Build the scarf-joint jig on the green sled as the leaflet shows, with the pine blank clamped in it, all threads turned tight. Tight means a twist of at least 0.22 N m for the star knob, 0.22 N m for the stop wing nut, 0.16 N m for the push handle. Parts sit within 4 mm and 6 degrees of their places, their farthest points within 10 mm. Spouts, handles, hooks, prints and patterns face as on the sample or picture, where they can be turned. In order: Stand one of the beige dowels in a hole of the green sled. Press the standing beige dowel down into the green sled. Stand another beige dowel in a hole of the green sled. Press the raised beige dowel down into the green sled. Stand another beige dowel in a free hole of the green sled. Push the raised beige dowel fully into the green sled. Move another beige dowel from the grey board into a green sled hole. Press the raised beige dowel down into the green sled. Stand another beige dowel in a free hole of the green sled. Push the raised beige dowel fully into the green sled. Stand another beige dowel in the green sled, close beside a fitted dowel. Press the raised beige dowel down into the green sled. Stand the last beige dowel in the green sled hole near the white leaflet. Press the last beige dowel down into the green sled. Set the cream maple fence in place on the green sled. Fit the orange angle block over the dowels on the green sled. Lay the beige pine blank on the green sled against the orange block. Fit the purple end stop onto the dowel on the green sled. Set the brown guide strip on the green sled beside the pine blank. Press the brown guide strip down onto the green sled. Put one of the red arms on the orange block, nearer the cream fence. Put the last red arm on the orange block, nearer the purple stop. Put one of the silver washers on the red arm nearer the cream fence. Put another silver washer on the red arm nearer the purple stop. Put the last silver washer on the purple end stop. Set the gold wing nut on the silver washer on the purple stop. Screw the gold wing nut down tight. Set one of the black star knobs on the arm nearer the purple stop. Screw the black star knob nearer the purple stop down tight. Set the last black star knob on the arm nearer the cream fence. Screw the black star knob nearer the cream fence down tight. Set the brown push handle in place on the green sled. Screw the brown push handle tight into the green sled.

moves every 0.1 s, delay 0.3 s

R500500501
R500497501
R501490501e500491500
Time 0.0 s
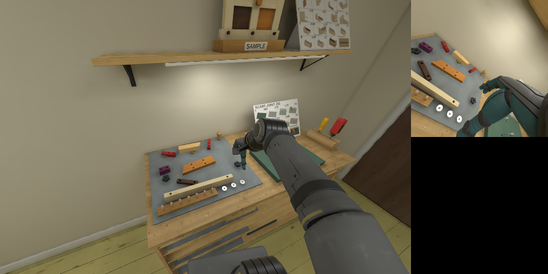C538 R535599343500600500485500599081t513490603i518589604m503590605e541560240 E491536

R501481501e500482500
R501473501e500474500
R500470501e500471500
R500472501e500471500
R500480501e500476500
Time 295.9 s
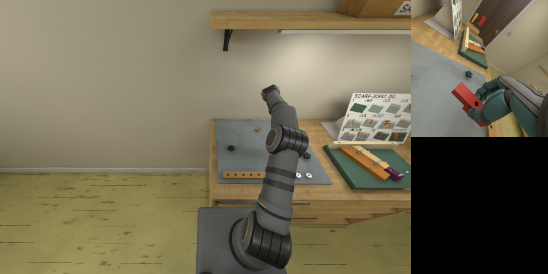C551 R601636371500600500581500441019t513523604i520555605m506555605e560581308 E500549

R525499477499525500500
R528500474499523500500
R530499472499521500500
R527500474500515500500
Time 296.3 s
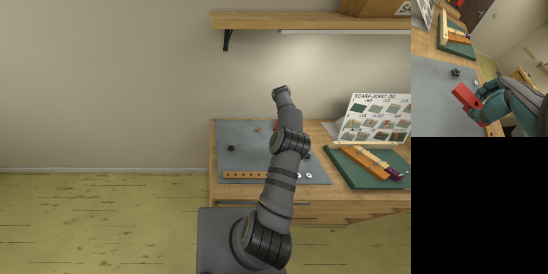C551 R608636364500600501562501421019t513523604i520555605m506555605e564585308 E500549

R521499479
R513499488
R506499494
hold
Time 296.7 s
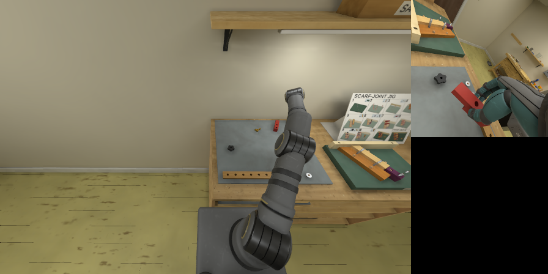C551 R617636356500600500543500410019t513523604i520555605m506555605e569588308 E500549

hold
hold
hold
B500495500
B500485500
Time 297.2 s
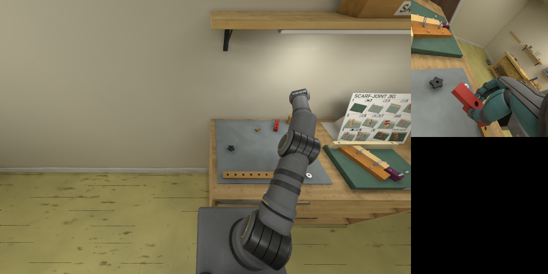C551 R619636353500600500542500409019t513523604i520555605m506555605e570586306 E500549

B500473500
B500463500
B500454500
B500445500
B500438500
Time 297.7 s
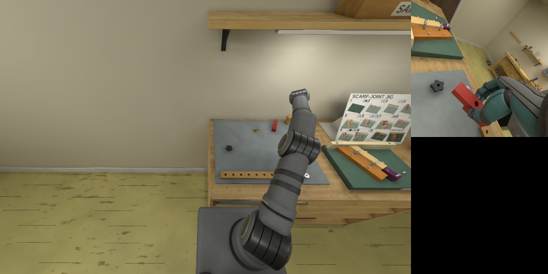C551 R619635353500600500542500409019t513523604i520555605m506555605e571586306 E500549

B499433500
B499429501
B500427501
R501500500 B500427500
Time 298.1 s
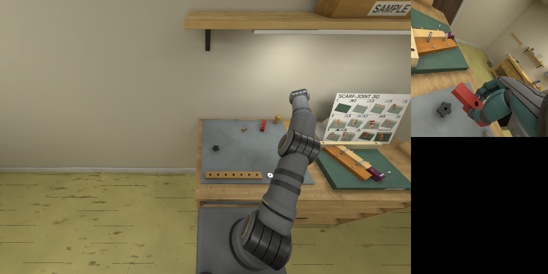C551 R619636354500600500542500409019t513523604i520555605m506555605e571586306 E500549

B500429500
B499432500
B500437500
B500443500
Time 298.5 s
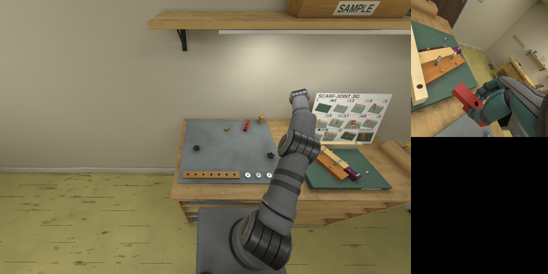C551 R619636354500600500542500409019t513523604i520555605m506555605e570586306 E500549

B500452500
B500461500
B500472500
B500483501
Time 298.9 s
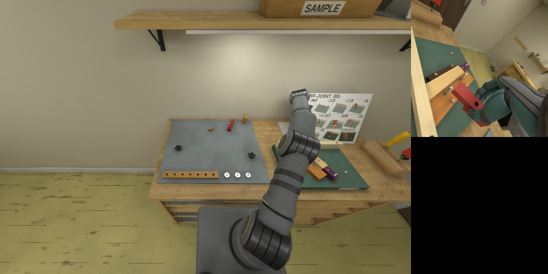C551 R619636354500600500542500409019t513523604i520555605m506555605e570586306 E500549

hold
hold
hold
hold
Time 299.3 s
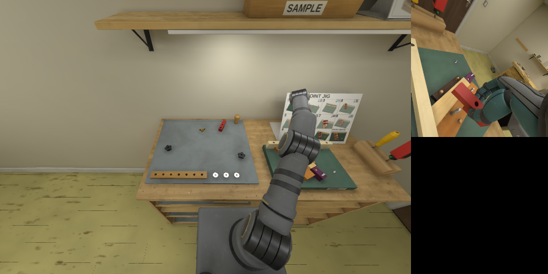C551 R619636354500600500542500409019t513523604i520555605m506555605e570586306 E500549

hold
R502506499
R503512498
R503517498
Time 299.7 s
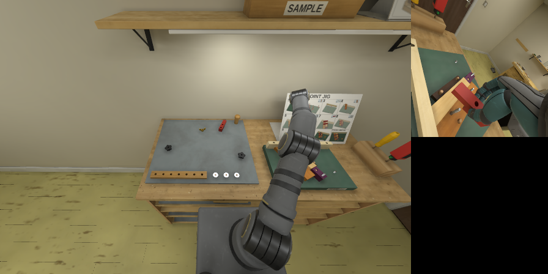C551 R619636354500600500542500409019t513523604i520555605m506555605e571586306 E500549

R502516499
R500512500
R500506500
hold
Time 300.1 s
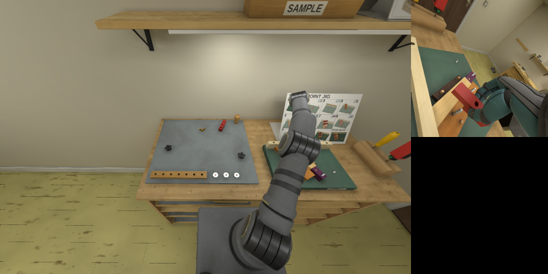C551 R620639353500600500542500409019t513523604i520555605m506555605e571587306 E500549

hold
hold
hold
hold
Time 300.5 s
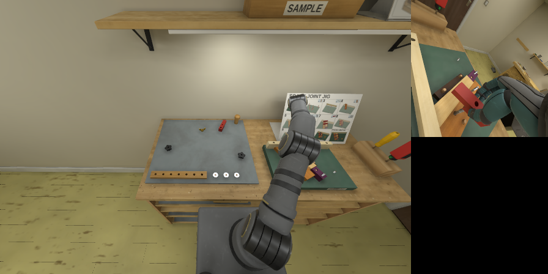C551 R620642353500600500542500409019t513523604i520555605m506555605e571587306 E500549

hold
Rt502513497i500494498m499493497
hold
R500502500500501500500
R499506501500501499500
R499508501500502498500
R499508501
R500506500
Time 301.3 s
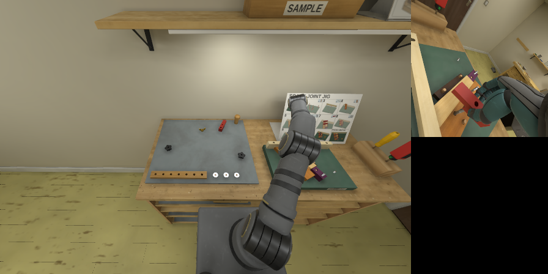C551 R620642353500600500542500409019t513523605i521555605m505555605e571587306 E500549

R500505500
R500504500
R500504500
R500503500
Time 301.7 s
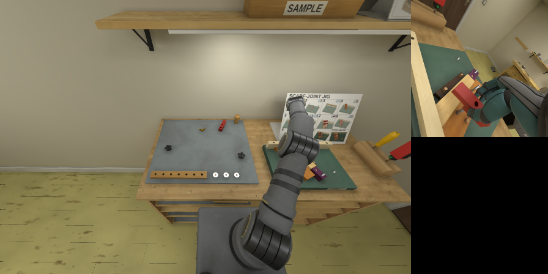C551 R620644353502600500541499409019t513523605i521555605m505555605e571588307 E500549

R500502500
R500501500
hold
hold
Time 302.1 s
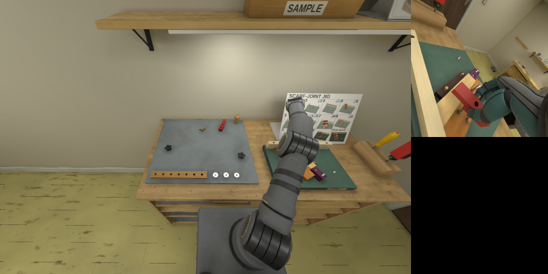C551 R620646353502600500540499409019t513523605i521555605m505555605e571588307 E500549

R500500500t501515495i499493498
R500502500500499500500t501518494i499492498m500492497
R500504500501499500500t501519494
R500506500501498500500
R500507500502498500500t501518494
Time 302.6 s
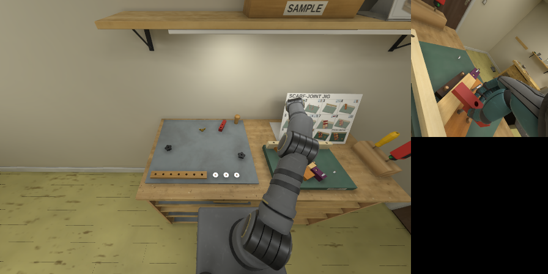C551 R620646353502600500540499409019t513523605i521555605m505555605e571588307 E500549

R500507500
R500508500
R500508499
R500508499
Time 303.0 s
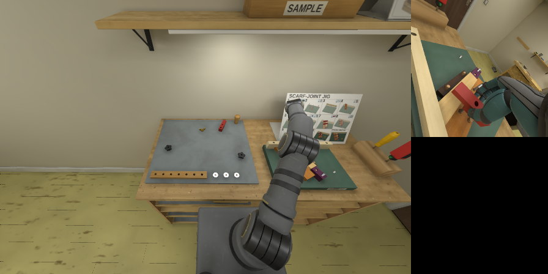C551 R620648353502600501542500409019t513524604i521555605m505555605e571587306 E500549

R500507500
R500507500500501500500
R500507500
R500507500500502500500
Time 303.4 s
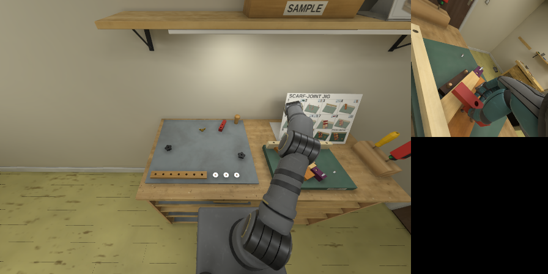C551 R620650353502600502543501410019t513524604i521555605m505555605e571587306 E500549

R500507500500502500500
R500506500
R500505500
R500504500
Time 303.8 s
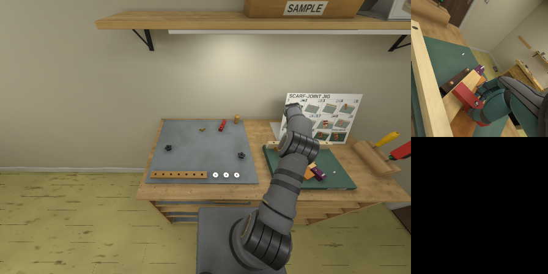C551 R620653353502600502542501409019t513524604i521555605m505555605e571588307 E500549

R500504500
R500505500500498500500
R500505500i498491497
R500505500500497500500
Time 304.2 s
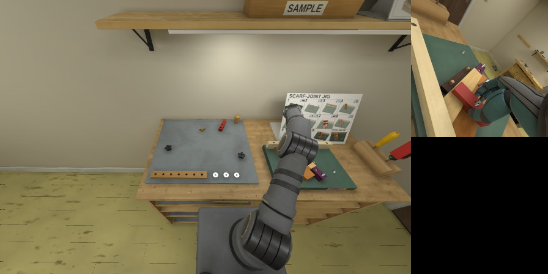C551 R620655353502600502540501409019t513524604i521555605m505555605e572589307 E500549

R500504500
hold
hold
hold
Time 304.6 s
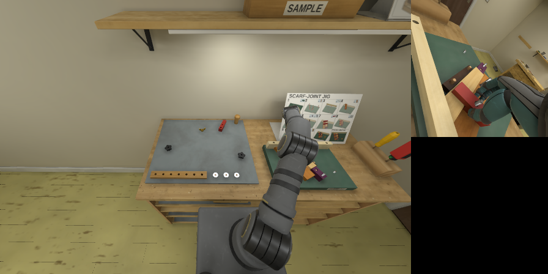C551 R620656353502600502542501409019t513524604i520555605m505555605e572589307 E500549

Rt501514496i499493498m500493497
R500499500t500505499i500498499m500498499
Rt500499500i500501500m500501500
Rt500499500i500501500m500501500
R500498500t500498500i500502500m500502500
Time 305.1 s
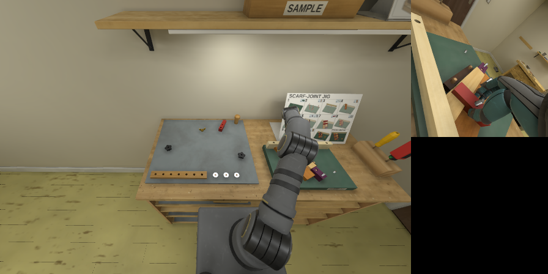C551 R620657353502600502543501410019t513523604i520555605m505555605e571589307 E500549

R500495500t500498500i500502500m500502500
R500487500t500494500i500506500m500506500
R498477502t500493500i500507500m500507500
R489465508500498500500m500506500
R479458515500494500500
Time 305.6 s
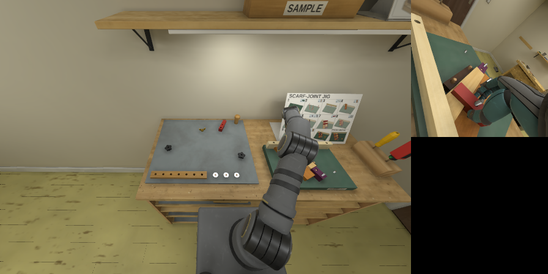C551 R620657353502600502543501410024t513521605i521557605m505558605e571589307 E500549

R472463520499487501500i499502500
R470475521499481501500
R473487520499477502500
R476494517499475502500
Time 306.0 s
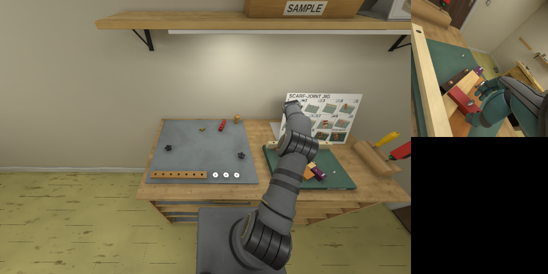C551 R617648355502600502545501411037t512515605i521564605m505564605e569586307 E500549

R480497515498475502500e491487494
R482499513498474501500e493486493
R483500513498474501500
R483499513499474501500
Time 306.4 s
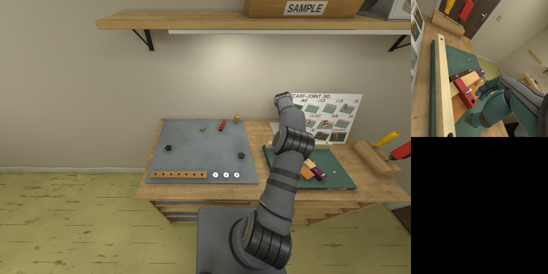C551 R608641361500600501563501423038t512514605i520565605m505565605e564582306 E500549

R482499513499474501500
R483499513499474501500
R483500513498474501500
R483500513498474501500
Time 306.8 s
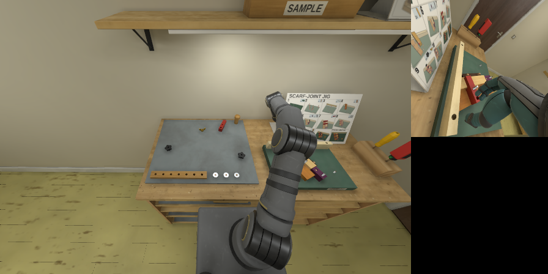C551 R603641366498600499582501443039t512514605i520565605m505565605e562578304 E500549

R483500512498475501500
R483499512498475501500
R483499512498475500500
R483499513498474500500
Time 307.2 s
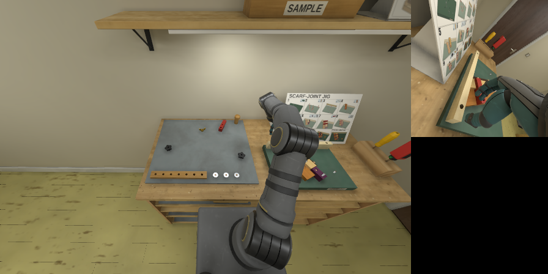C551 R597641370498600496595501469039t512514605i520565605m505565605e559574302 E500549

R482500513498474500500
R483500513498474500500
R482500513498474500500
R483500512498474500500
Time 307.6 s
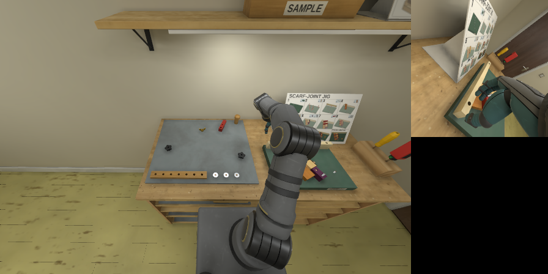C551 R592641374499600494600501496039t512514605i520565605m505565605e557571300 E500549

R483500512498474499500
R483499512498474499500e502495494
R482499512498474499500
R483499512498475499500
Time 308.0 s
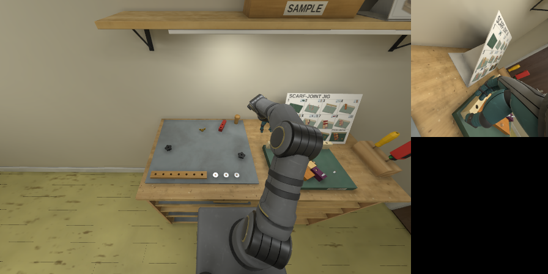C551 R586641378501600491597501525039t512514605i520565605m505565605e556569298 E500549

R483499512499475499500
R482500513499474499500
R483500512499474499500
R483500512499474499500
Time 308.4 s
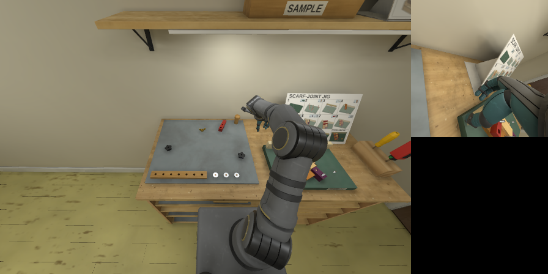C551 R581641381505599490586501551039t512514605i520565605m505565605e556568296 E500549

R483500512499475499500
R482500512499474498500
R482499513499474498500
R483500512499474498500
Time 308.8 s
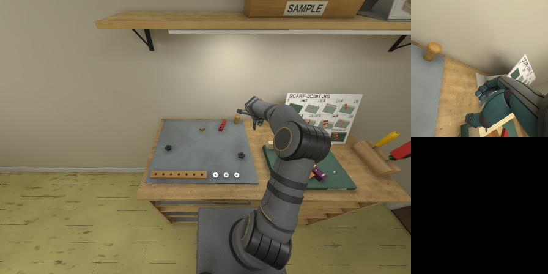C551 R575641385510599491568500573039t512514605i520565605m505565605e557567295 E500549

R483500512499474498500
R483500512499474498500
R483499512500474498500
R482499512500474498500
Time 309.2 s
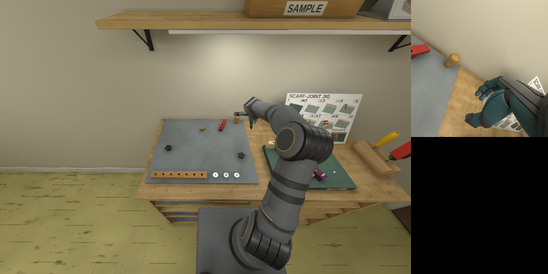C551 R570641389514599493545500589039t512514605i520565605m505565605e558567295 E500549

R483499512500475498500e515508502
R483500512500475498500
R483500512500475498500
R483500511501474498500
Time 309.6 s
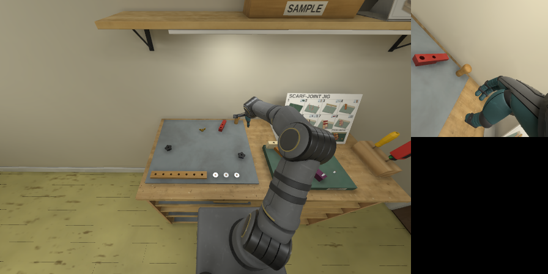C551 R564641393518598496518500598039t512514605i520565605m505565605e560568295 E500549

R483499511501474498500
R483500511501474499500
R483500512501474499500
R484500512501474498500
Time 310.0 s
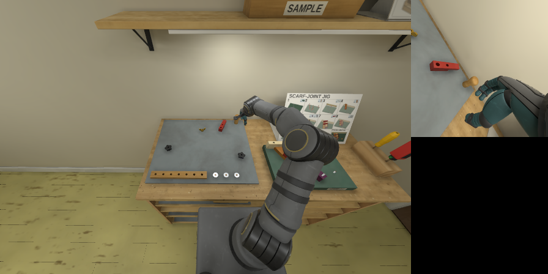C551 R559641397521598502491500600039t512514605i520565605m505565605e565571296 E500549

R483500512501474498500
R484499511501474498500
R483500511501474498500
R484500511501474499500
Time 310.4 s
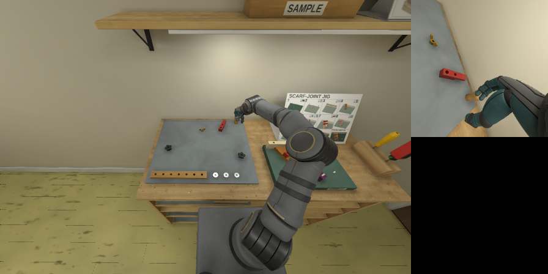C551 R553641401521597509463500593039t512514605i520565605m505565605e570576299 E500549

R483500512502474499500
R484500511502475499500
R488500508502482499500
hold
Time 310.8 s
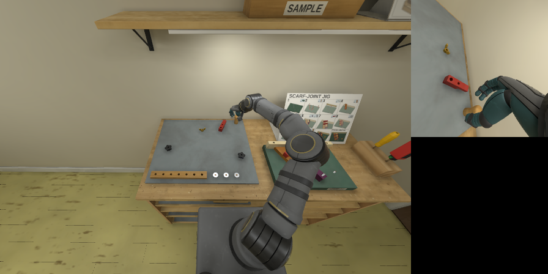C551 R548641405520597516439500579039t512514605i520565605m505565605e574584303 E500549

hold
hold
hold
R493502505500492499500
